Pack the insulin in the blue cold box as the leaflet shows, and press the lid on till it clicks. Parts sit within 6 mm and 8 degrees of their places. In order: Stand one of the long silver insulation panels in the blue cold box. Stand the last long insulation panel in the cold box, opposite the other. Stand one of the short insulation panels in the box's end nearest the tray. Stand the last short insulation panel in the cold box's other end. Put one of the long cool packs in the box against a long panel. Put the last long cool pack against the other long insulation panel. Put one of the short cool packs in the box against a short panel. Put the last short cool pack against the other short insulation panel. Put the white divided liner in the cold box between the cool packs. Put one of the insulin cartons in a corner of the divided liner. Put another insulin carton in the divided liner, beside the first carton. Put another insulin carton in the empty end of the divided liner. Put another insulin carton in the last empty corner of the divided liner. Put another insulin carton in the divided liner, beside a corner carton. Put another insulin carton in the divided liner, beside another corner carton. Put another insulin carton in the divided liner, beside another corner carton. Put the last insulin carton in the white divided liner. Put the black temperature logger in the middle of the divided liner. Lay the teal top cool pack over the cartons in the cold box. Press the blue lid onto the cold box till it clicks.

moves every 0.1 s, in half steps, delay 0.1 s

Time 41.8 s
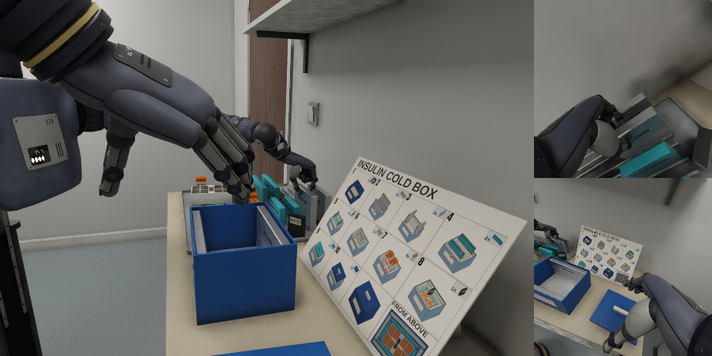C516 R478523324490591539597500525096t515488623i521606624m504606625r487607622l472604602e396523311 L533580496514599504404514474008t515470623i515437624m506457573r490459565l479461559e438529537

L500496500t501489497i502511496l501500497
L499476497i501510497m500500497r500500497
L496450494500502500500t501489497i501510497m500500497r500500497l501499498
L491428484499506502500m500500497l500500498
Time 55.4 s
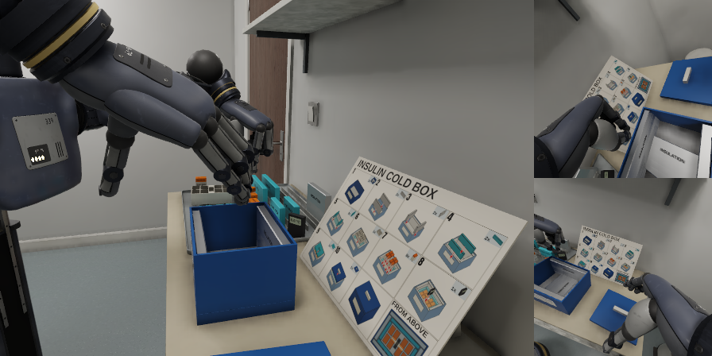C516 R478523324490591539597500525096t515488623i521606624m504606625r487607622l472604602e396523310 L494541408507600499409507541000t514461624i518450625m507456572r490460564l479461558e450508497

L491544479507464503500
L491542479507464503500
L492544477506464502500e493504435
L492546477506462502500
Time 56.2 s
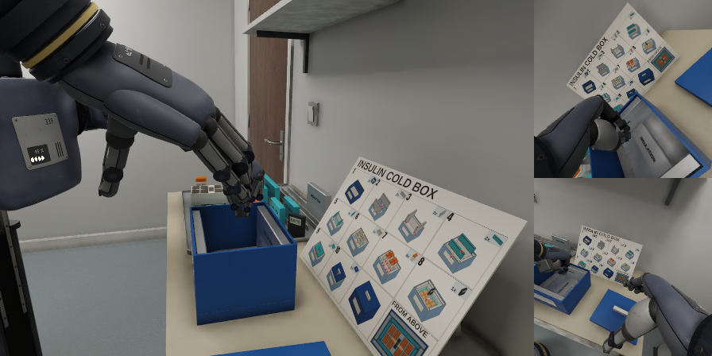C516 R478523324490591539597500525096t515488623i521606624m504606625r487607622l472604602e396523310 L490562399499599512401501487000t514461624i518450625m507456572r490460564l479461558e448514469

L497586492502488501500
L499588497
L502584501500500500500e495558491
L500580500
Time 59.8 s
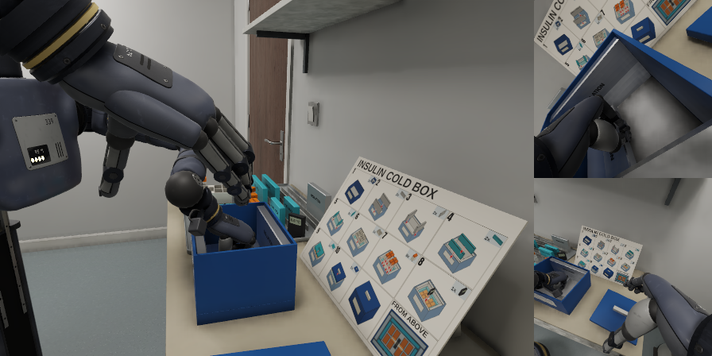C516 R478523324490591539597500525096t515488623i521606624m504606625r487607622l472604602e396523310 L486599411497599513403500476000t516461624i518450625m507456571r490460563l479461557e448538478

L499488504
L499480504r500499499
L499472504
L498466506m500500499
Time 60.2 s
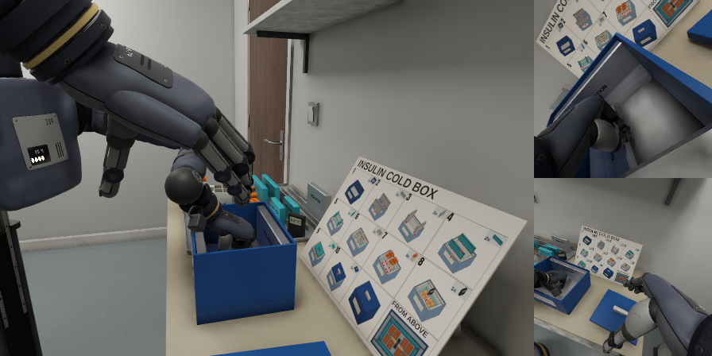C516 R478523324490591539597500525096t515488623i521606624m504606625r487607622l472604602e396523310 L485596411497599513403500476000t516461624i518450625m507456569r490459561l479460555e449537478

L498460510
L497460514
L495464517i500498500
L494466521i500498500
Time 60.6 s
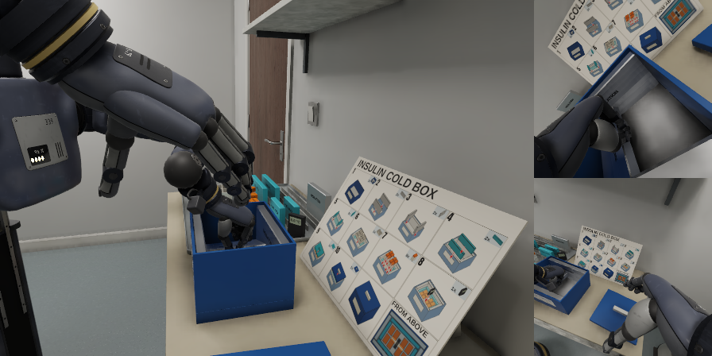C516 R478523324490591539597500525096t515488623i521606624m504606625r487607622l472604602e396523310 L485588413497599513403500476000t516461624i518450625m507456568r490459561l479460555e450533481

L495468524t498497498i500498500
L494472528i500498500
L494474528t499495498i501500499m500500501e504478527
L494476528t499490496i501505497m500500499r499500499l500500499e503482525
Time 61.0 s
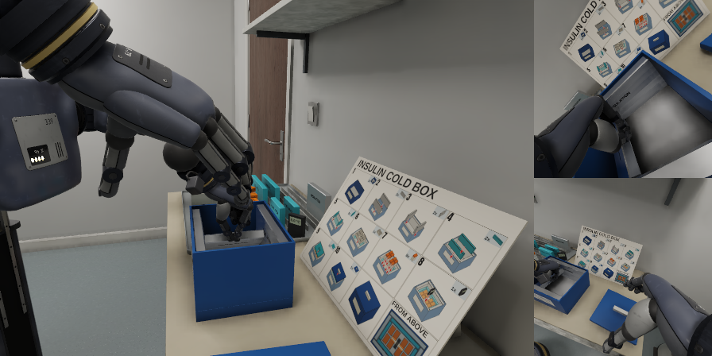C516 R478523324490591539597500525096t515488623i521606624m504606625r487607622l472604602e396523310 L484581418497599513403500476000t516461623i518450625m507456568r490459561l479460555e451530486

L494478526t500487495i502508495m500499498r499500497l500500498e502490522
L495484524t499495498i500499499m500500497l500499498e502492518
L495488517t499499499i499497500m500500497r500499498l500499498
L497492512i498498500m500500499r500499500l501500500
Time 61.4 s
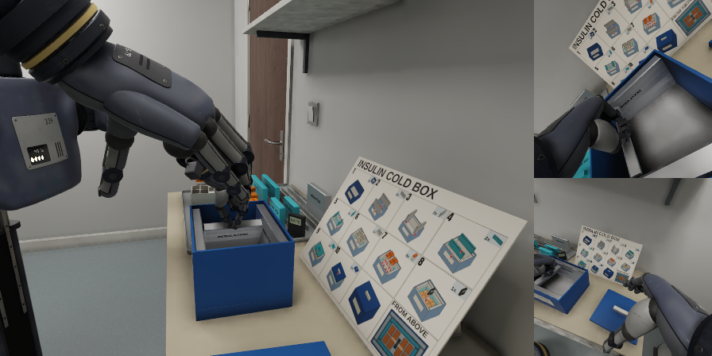C516 R478523324490591539597500525096t515488623i521606624m504606625r487607622l472604602e396523310 L482576423497599513403500476000t515459622i521450625m507456566r490459559l478459553e451526491

Lm500500501r500500501
Lt499509500i499496500m500500509r500502508l501502507
Lt500504499i500501498m500500506r500501505l500501504
Lt501498498i501506497m500500501r500500501l500500501
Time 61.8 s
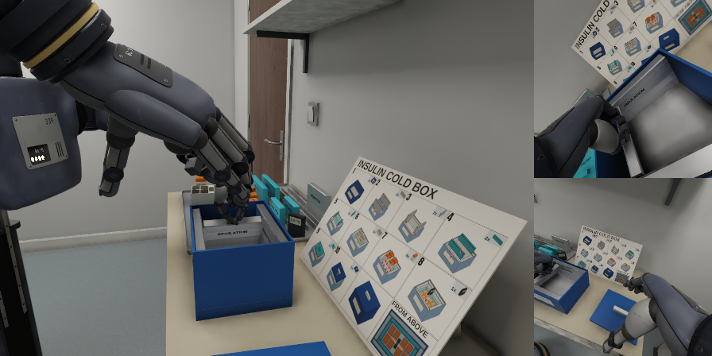C516 R478523324490591539597500525096t515488623i521606624m504606625r487607622l472604602e396523310 L482575425497599513403500476000t515461622i519446625m507456567r490459560l479460555e451526493

Lt501497500i500504499
Lt500496500i499503499m500500497r500500497l501499498
Lt500497500i499503499m500500497r500500497l501499498
Lt501495499i500505498m500500497l500499498
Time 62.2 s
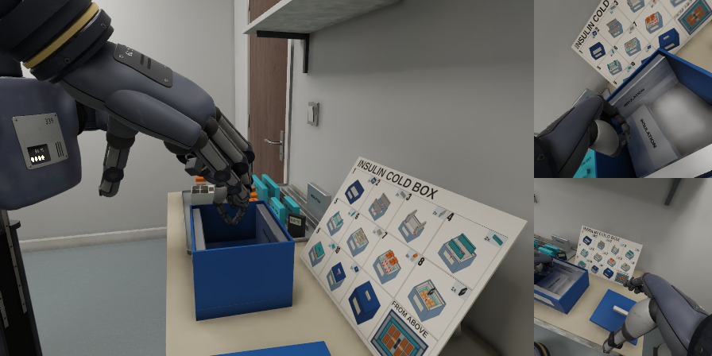C516 R478523324490591539597500525096t515488623i521606624m504606625r487607622l472604602e396523310 L482575425497599513403500476000t515461621i519449624m507456569r490459561l479460556e451526493

Lt501494499i500506498m500500497r500499497l500500498
Lt502492498i501508497m500500497r500499497l500500498
Lt501494499i500507498m500500497l500499498
Lt500503501i499498501r500499497l500499498
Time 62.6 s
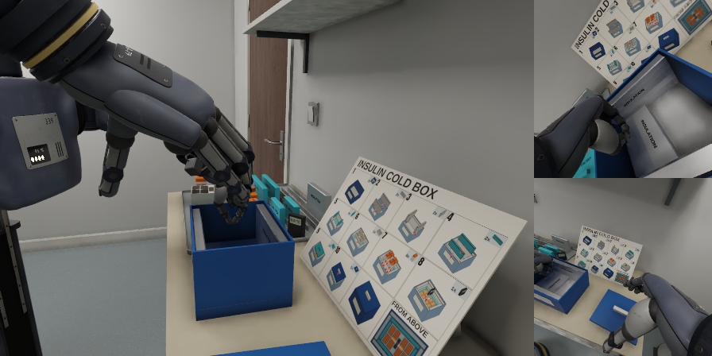C516 R478523324490591539597500525096t515488623i521606624m504606625r487607622l472604602e396523310 L482575425497599513403500476000t515460622i518450624m507456565r490458558l478459553e451526493

Li499498501m500499500r500499500l500500499
Lm500500502r500500502l501501501
Lt501499500i501500500m500500504r500501503l501501503
Lt501493498i501506497
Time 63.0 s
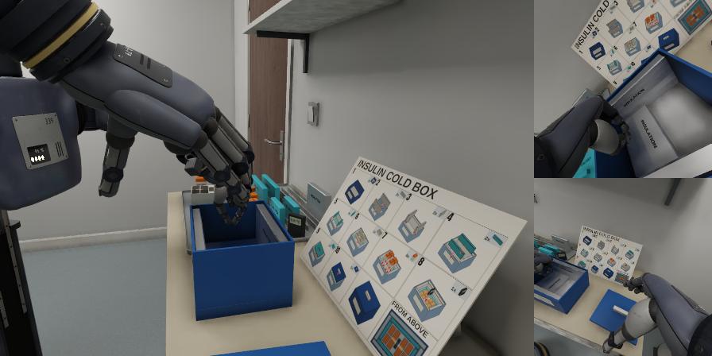C516 R478523324490591539597500525096t515488623i521606624m504606625r487607622l472604602e396523310 L482575425497599513403500476000t514463623i517448625m507456564r490458557l478459552e451526493

Lt502489497i502510496m500499500r499500500l501500500
Li501509496m500499498r500499498l500499498
Lt501498499i500502499m500500497r500499497
Lt500503501i499498501m500500498r500499498
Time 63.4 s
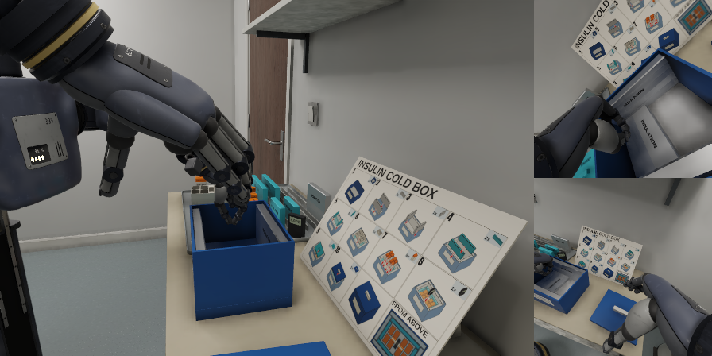C516 R478523324490591539597500525096t515488623i521606624m504606625r487607622l472604602e396523310 L482575425497599513403500476000t515460622i518450624m507455565r490458558l479459553e451526493

R501494503500498500500t500505501i500495501m500494500r500494500l500496502 L501502498m499500500r499500500
R502480511498492499500t500512501i500488501m500488500r500488500l500491505 L503508486t500504501i499495501m500500502r500501502l501501502
R506474524496484499500i500487501m500488500r500488500l500492504 L506514474t500505501i498491501m500500505r500501504l500501503
R510484536493474497500t500513500i500488500m500488500r500488500l500494503 L508516469t500506501i498489501m500501508r500502507l500501504
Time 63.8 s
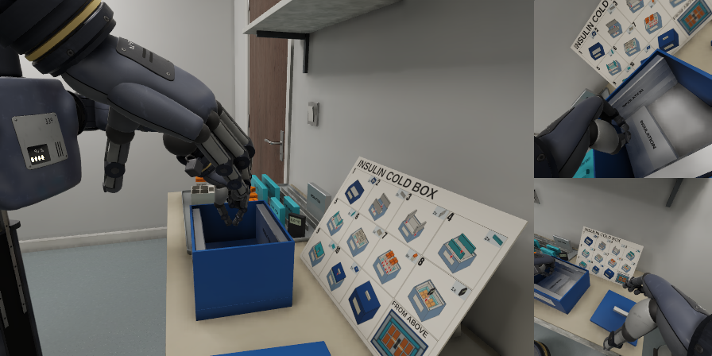C516 R478521325489592539596500527092t515493624i521600626m504601625r488601622l472600604e397521311 L482576423497599513403500476000t515463623i517447625m506455565r490458557l478458552e451526492

R512500546491468496500t500512500i500489500m500488500r500488500l501492503 L508516469i499492501m500501504r500501506
R514514551491464494500t500513500i500489500m500488500r500488500l501492503 L508516469t500502500m500500502r500501505
R514522553494464493500t500512500i500489500m500488500r500488500l501490502 L507518471m500500502r500500502l500500502
R512526552494464493500t500507500i500498500m500499500r500495500l500492500 L506520474r500500502
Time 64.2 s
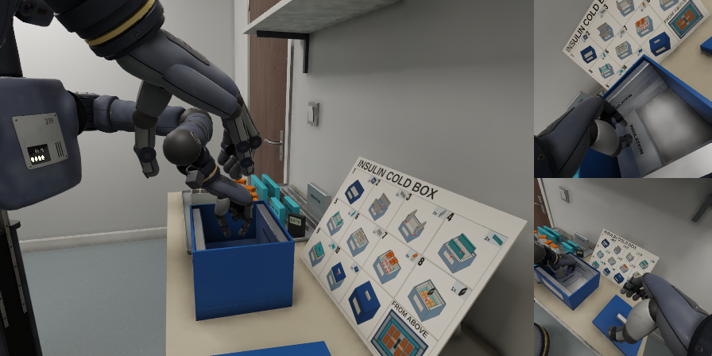C516 R481520334484594530587499549061t515509624i521584626m504585625r488585622l473590609e404519316 L484580416496599513403500476006t515468624i515437626m507456571r490460564l478460556e451528484

R511528549492464493500t500499500i500499500m500499500r500499500l500494500 L506522479r500500501
R513532550492464493500t500499500i500499500m500499500r500498500l499497499 L504524484500502500500m500500502l500500501
R512534552494464493500t501515498i500489499m500493499l500497500 L502528490
R512534552495464491500t500504500i500496500m500495500 L501530496
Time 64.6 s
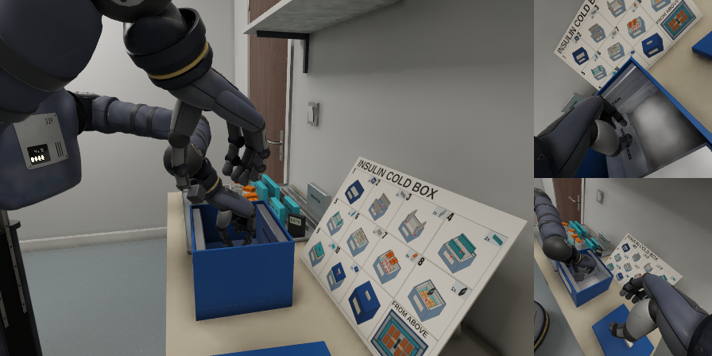C516 R483527345483596520570498571052t515513624i521580626m504581625r488580622l473582609e410522322 L486585411496599514403500476007t515468624i515437626m507456573r490460566l478460558e450531479

R513534550495464491500t501513498i500493499m500496499 L500528500l501501502e499508497
R511536549497464492500t499495500i500503500m500500501l500499500 L500528500
R510538551497464490500m500501500 L500526500l501501501
R513540550497464490500t499493501 L499528502
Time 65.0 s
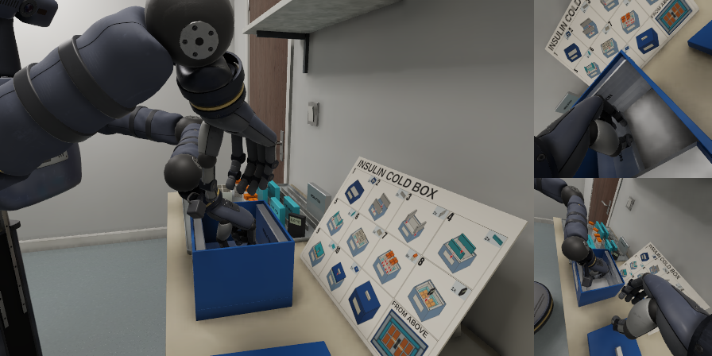C516 R486535356484598512548497588035t516524623i521573625m504575625r488577622l473579609e416525328 L486591411497599514403500477007t515468624i515437626m507456574r490460566l479460560e449534478

R513542550497464490500 L499526502
R511546549497464490500e521512530 L500520500
R509548549499464491500e519512529 L498514499
R509550549502464490500 L498512499
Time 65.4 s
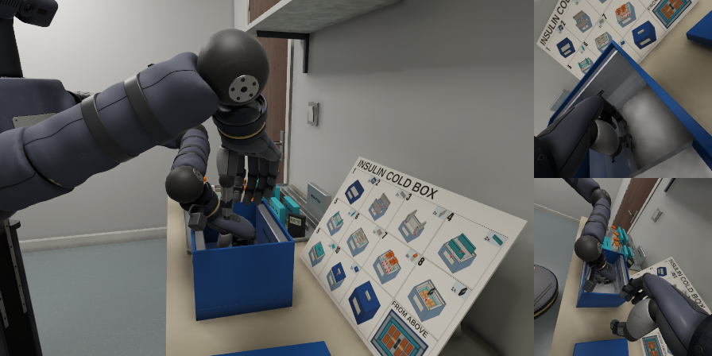C516 R489545367489599506521497598044t515517624i521576625m504577625r488577622l473579609e421528335 L486597411497599514403500476007t515468624i515437626m507456574r490460566l479461560e448537478

R511556549502464490500 L500510500
R511564547502464490500
R510572545502466490500
R509578538501472492500 L500500500
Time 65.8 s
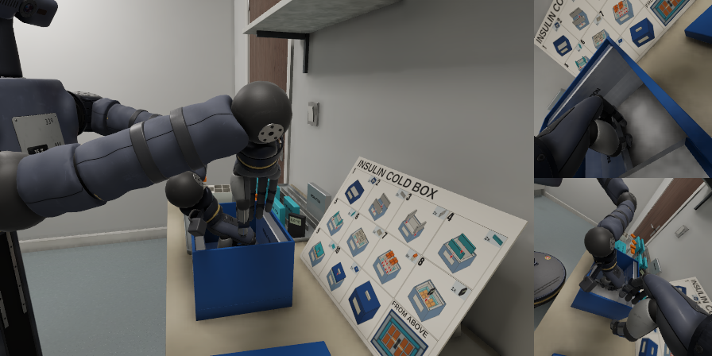C516 R492557378495600505493495600044t515517624i521576625m504577625r488577622l473579609e426532343 L486599411496599514403500476007t515468624i515437626m507456574r490460566l479461560e448538477

R506574528500480494500
R503554514501490498500
R501530503500496500500
R500512496
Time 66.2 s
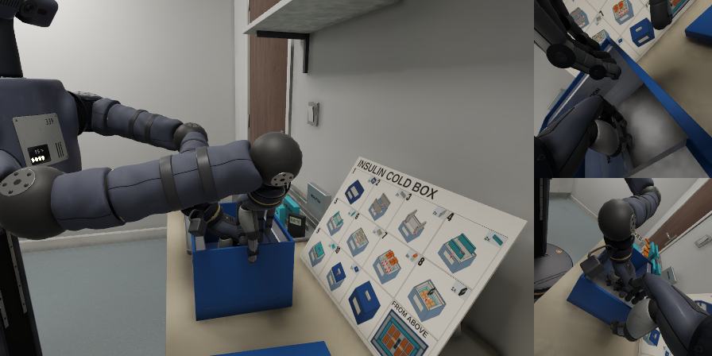C516 R493572384498600505477495597044t515517624i521576625m504577625r488577622l473579609e428538349 L486599411497599514403500476007t515468624i515437626m507456574r490460566l479461560e448538477

R502502490
R503498486 L499500502
R503498486 L499500504
R503500486 L499500504
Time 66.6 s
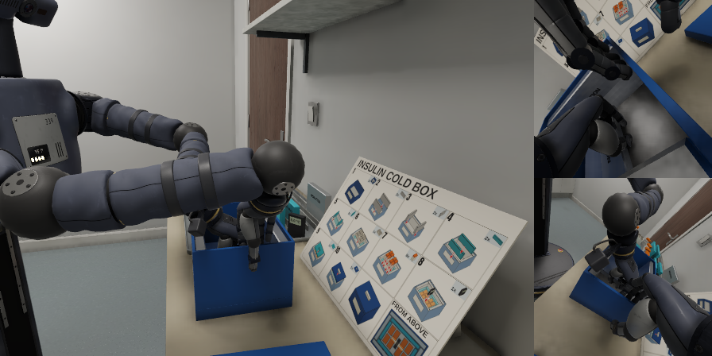C516 R494574382498600505476495597044t515517624i521576625m504577625r488577622l473579609e428538350 L486599411497599514403500477007t515468624i515437626m507456574r490460566l479461560e448538477

R503500486m500499500 L499500504
R503500488m500498500r500499500 L499500504
R502500490i500498500r500498500
Ri500497500m500497500
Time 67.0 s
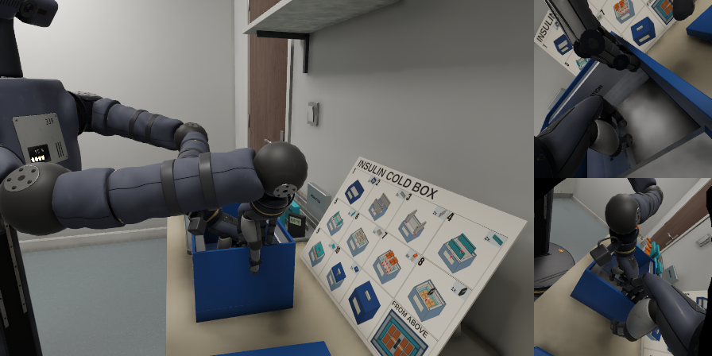C516 R494574380498600505476495597046t515517624i521578625m504578625r488578622l473579609e428537350 L485599412497599514403500476007t515468624i515437626m507456574r490460566l479461560e448538478

hold
Lt500499501
hold
Rm500498500r500499499
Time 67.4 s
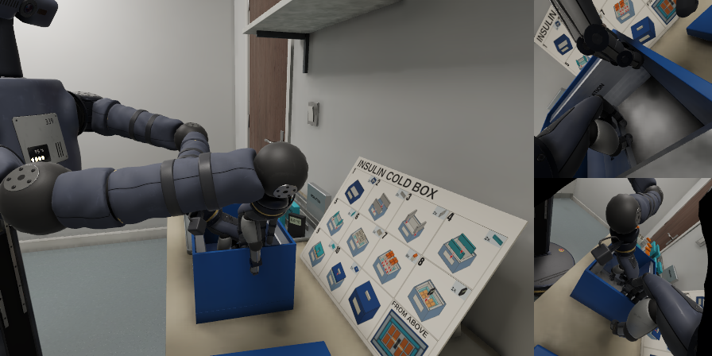C516 R494574379498600505476495597045t515517624i521577625m504577625r488577622l473579609e428537350 L485599412497599514403500476006t515468624i515437626m507456574r490460566l479461560e448538478

Ri500498500
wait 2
Ri500498500m500498499 L501500503t499500499
hold
Rr500499500
Li499501500
Lt498500500i500501499
hold
Rr500499501 L499496502i500501499
L499488504
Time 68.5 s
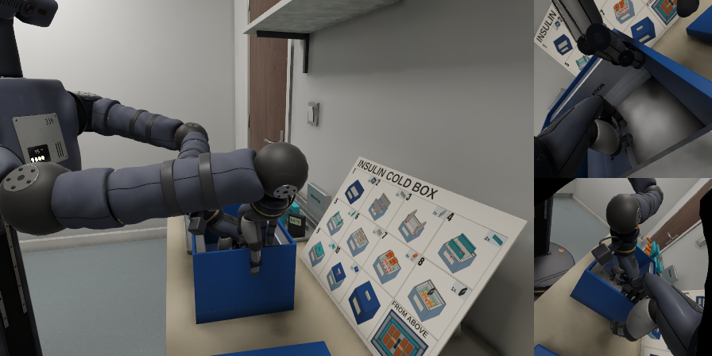C516 R494574379498600505476495597044t515517624i521576626m504576625r488577621l473579609e428537350 L486599412497599513403500477006t516468624i516438625m507456574r490460566l479461560e448538479

L500478504t499496499i500504499m500500499r500500499
L500470504t500490497i501509497m500500497r500500497l500500497
L499464508t500486496i502512496
Ri500497499r500500499 L496462511m500500497r500500497l501500497e506474511
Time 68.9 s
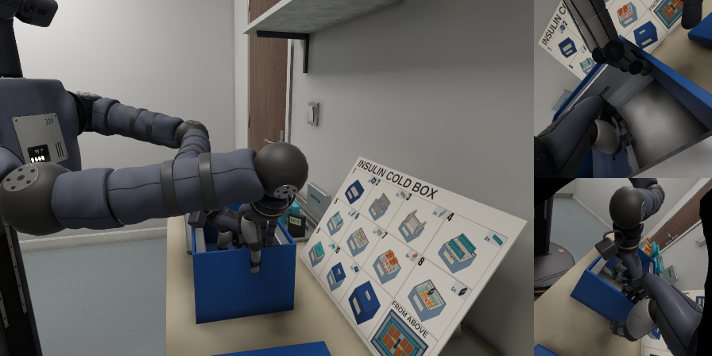C516 R494574379498600505476495597044t515517624i521577626m504577625r488577622l473579609e428537350 L486594412497599513403500477001t517465624i516441624m507456573r490460565l479461559e449536479

L497460514t499495498m500500497r500500497l501499498
L498462516t498498499i500503500m500500497r500500497l501499498
Rm500498500 L496464520t498501500i500500501m500500497r500500497l500500498
L495466524t497503501i499498501m500500497r500500497l500500498
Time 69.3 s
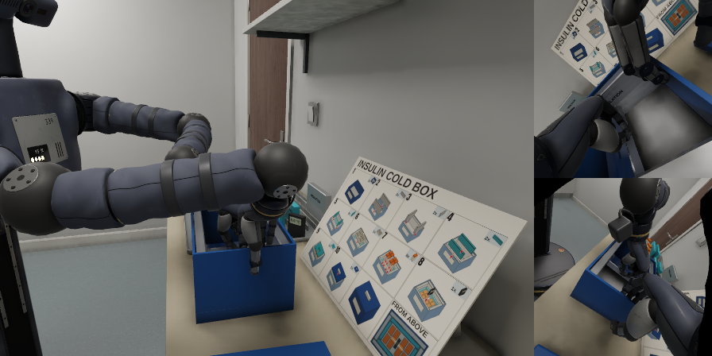C516 R494574379498600505476495597044t515517624i521577625m504577625r487577621l473579609e428537350 L485586414497599513403500477000t518458622i517447622m507456569r490460561l479460555e450531482

Ri499497500 L494470528t498504501i499496501m500500497r500499498l500500498
Rr500499500 L493474529t498504501i499495501l500499499
Rm500497500 L492478531t498505502i499495502m500500501r500498501l500500501
L493480534m500500502r500499502l500500502
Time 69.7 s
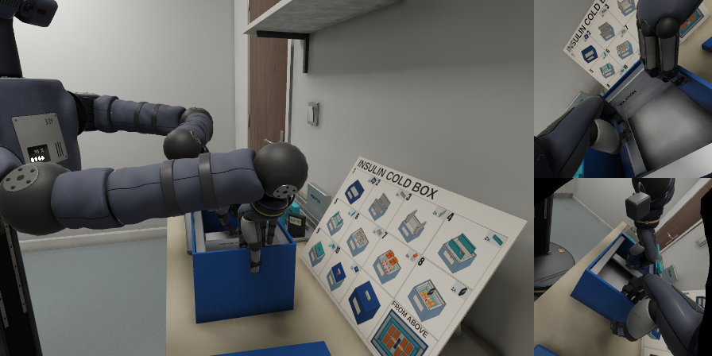C516 R494574379498600505476495597045t515517624i521577625m504577625r487577621l473579609e428537350 L484578419497599513403500477000t518460622i517446623m507456566r490460559l479460553e451528488

L492484536t497505502i499495502m500500503r500500503l500501503
Rm500497499 L492488538m500500503
Ri500496500 L492492538m500500503r500501502l501501502e500480532
Ri501496500 L492496536t498505501r500500502e500466532
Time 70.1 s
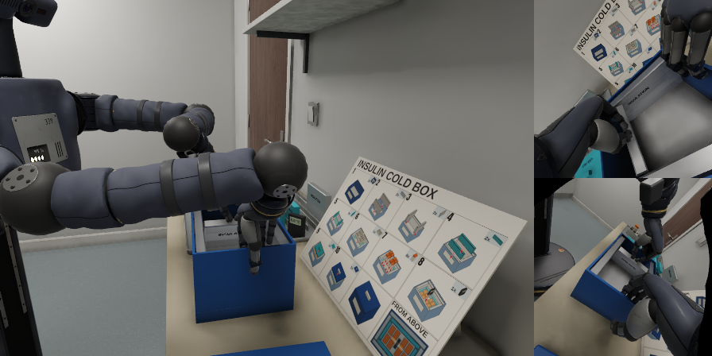C516 R494574379499600505476495597045t515517624i520577625m504577626r487577621l473579609e428537350 L482573426497599513403500477000t517462623i516444624m507456569r490459562l478460556e451526495

L491500533m499500502l500500501e497476529
R501500496 L492502531l500500501e497492529
L492502531r499500501e497498531
L491504535m500500501
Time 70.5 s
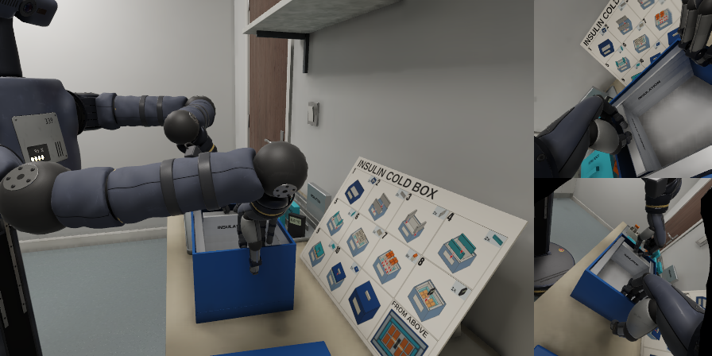C516 R494574379499600505476495597044t515517624i521576626m504576625r487577621l473579609e428537350 L481571433497599513403500476000t516464624i516442625m506456572r491459563l479461557e451520502

Ri500497499 L494502526i499497501l500500501
L497496512
R500500500 L499482502r500500501e499480502
R499500504 L499466497t500502500i500498500m500500502r500500502l500500501e498458499
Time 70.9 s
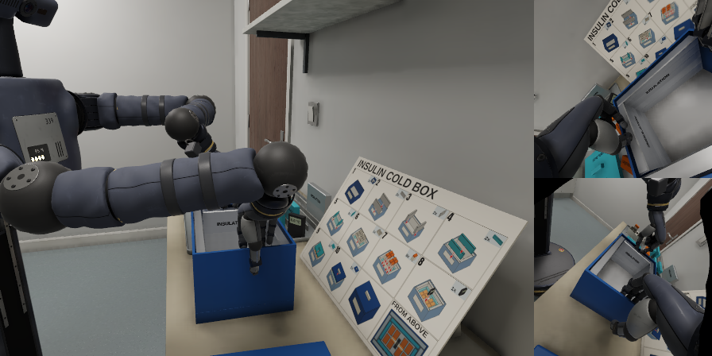C516 R494574379498600505476495597043t515517624i521575625m504576625r487576621l473579609e428537350 L479570439497599513403500476003t516466624i516440625m506456572r490459564l478461558e450520507

R498500506i499498500 L499470497i500499500e498460495
Ri499499500m500501500
Ri500502500
Rm500502500 Ll501500500
